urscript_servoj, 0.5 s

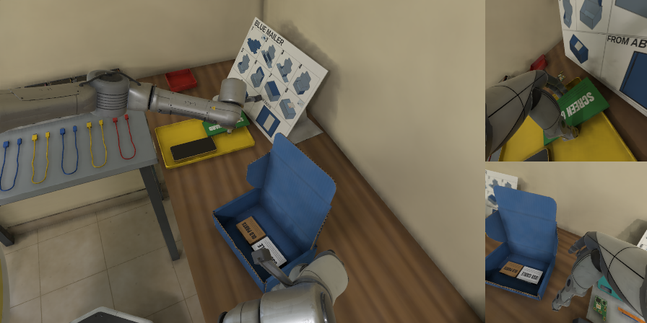R joints 40 73 -48 128 50 -54 78, 600 -231 189, -1 42 -91, 100 0 -1, 74, tips 9 -10 133, 16 112 134, 7 47 80, -11 44 71. L joints 60 36 -68 54 41 -89 114, 773 407 20, -3 2 -100, -16 -99 -2, 74, tips 11 -6 134, 26 -96 135, 7 -96 135, -11 -46 60. Torso joints 712. Base. Camera 372 -407 795, 34 59 -74, 86 -50 -1
servoj([0.6971, 1.2671, -0.8297, 2.2408, 0.8786, -0.9387, 1.3699]) # right
rq_move(74) # right
set_thumb([0.009, -0.010, 0.133]) # right
set_index([0.016, 0.112, 0.134]) # right
set_middle([0.007, 0.047, 0.080]) # right
set_ring([-0.011, 0.044, 0.071]) # right
servoj([1.0494, 0.6296, -1.1932, 0.9412, 0.7182, -1.5606, 1.9935]) # left
rq_move(73) # left
set_thumb([0.011, -0.006, 0.134]) # left
set_index([0.026, -0.096, 0.135]) # left
set_middle([0.007, -0.096, 0.135]) # left
set_ring([-0.011, -0.046, 0.060]) # left
set_torso([0.712])
set_base([0.000, 0.000, 0.0000])

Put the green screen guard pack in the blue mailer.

servoj([0.6968, 1.2684, -0.8291, 2.2428, 0.8784, -0.9391, 1.3709]) # right
servoj([1.0633, 0.7531, -1.1509, 1.2344, 0.7303, -1.7047, 2.0025]) # left
rq_move(109) # left
set_thumb([0.011, -0.025, 0.133]) # left
set_index([0.025, -0.087, 0.135]) # left
set_middle([0.007, -0.088, 0.135]) # left
set_ring([-0.011, -0.046, 0.061]) # left
set_base([0.000, 0.000, -0.0002])
